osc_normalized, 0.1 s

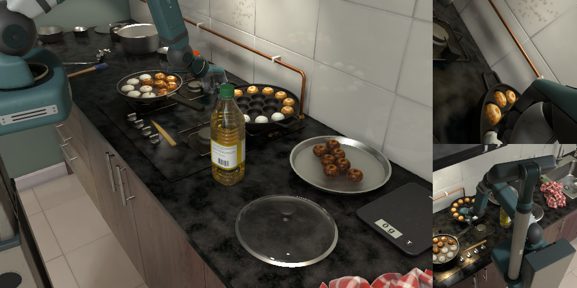R 617 158 95, 23 -9 -97, 88 44 17, 0, tips 21 44 80, 17 47 124, 6 44 74. Base. Camera 95 -955 708, 34 76 -55, 90 -43 -3

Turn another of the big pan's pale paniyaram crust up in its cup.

[-0.002, 0.000, -0.002, 0.000, 0.000, 0.000, 1.00, 0.000, 0.000, 0.000, 0.000, 0.000, 0.000, 0.000, 0.000, 0.000, 0.000, 0.000, 0.000]
